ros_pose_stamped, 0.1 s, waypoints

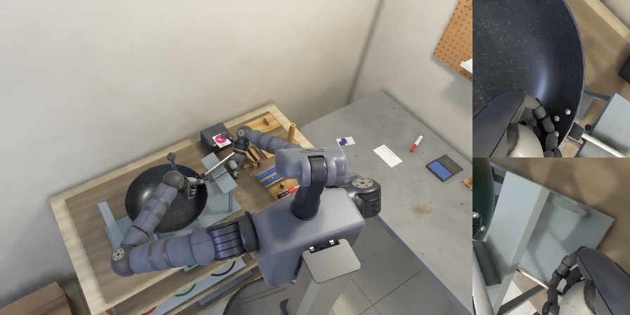R 470 72 111, -95 24 -22, 32 52 -79, 0, tips 17 41 105, 19 56 107, 7 45 63, -11 43 56, -22 42 51. L 460 197 179, 13 -86 -49, -31 -50 81, 0, tips 18 -36 106, 19 -54 108, 7 -44 66, -10 -42 59, -22 -40 53. Base. Camera -417 386 1478, 58 -22 -78, -33 -94 2
right_pose: {position: {x: 0.4695, y: 0.0717, z: 0.1107}, orientation: {x: -0.440, y: -0.647, z: 0.215, w: 0.585}}
right_gripper: {position: 0.0000}
right_thumb: {thumb_x: 0.0174, thumb_y: 0.0414, thumb_z: 0.1051}
right_index: {index_x: 0.0187, index_y: 0.0556, index_z: 0.1072}
right_middle: {middle_x: 0.0069, middle_y: 0.0449, middle_z: 0.0629}
right_ring: {ring_x: -0.0105, ring_y: 0.0432, ring_z: 0.0563}
right_little: {little_x: -0.0221, little_y: 0.0420, little_z: 0.0512}
left_pose: {position: {x: 0.4601, y: 0.1973, z: 0.1787}, orientation: {x: 0.856, y: -0.101, z: 0.136, w: 0.488}}
left_gripper: {position: 0.0000}
left_thumb: {thumb_x: 0.0176, thumb_y: -0.0363, thumb_z: 0.1057}
left_index: {index_x: 0.0191, index_y: -0.0540, index_z: 0.1077}
left_middle: {middle_x: 0.0068, middle_y: -0.0440, middle_z: 0.0660}
left_ring: {ring_x: -0.0098, ring_y: -0.0417, ring_z: 0.0587}
left_little: {little_x: -0.0216, little_y: -0.0404, little_z: 0.0533}
base: {forward: 0.0000, left: 0.0000, turn_left: 0.000}

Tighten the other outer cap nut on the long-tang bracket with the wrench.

right_pose: {position: {x: 0.4708, y: 0.0709, z: 0.1101}, orientation: {x: -0.439, y: -0.647, z: 0.214, w: 0.586}}
right_thumb: {thumb_x: 0.0204, thumb_y: 0.0635, thumb_z: 0.0903}
right_index: {index_x: 0.0277, index_y: 0.0256, index_z: 0.0733}
right_ring: {ring_x: -0.0099, ring_y: 0.0425, ring_z: 0.0558}
right_little: {little_x: -0.0213, little_y: 0.0411, little_z: 0.0513}
left_pose: {position: {x: 0.4602, y: 0.1972, z: 0.1782}, orientation: {x: 0.863, y: -0.009, z: 0.079, w: 0.499}}
left_gripper: {position: 0.0003}
left_thumb: {thumb_x: 0.0176, thumb_y: -0.0345, thumb_z: 0.1053}
left_index: {index_x: 0.0182, index_y: -0.0568, index_z: 0.1081}
left_middle: {middle_x: 0.0067, middle_y: -0.0445, middle_z: 0.0655}
left_ring: {ring_x: -0.0099, ring_y: -0.0418, ring_z: 0.0586}
left_little: {little_x: -0.0208, little_y: -0.0404, little_z: 0.0536}
base: {forward: 0.0000, left: 0.0000, turn_left: -0.001}
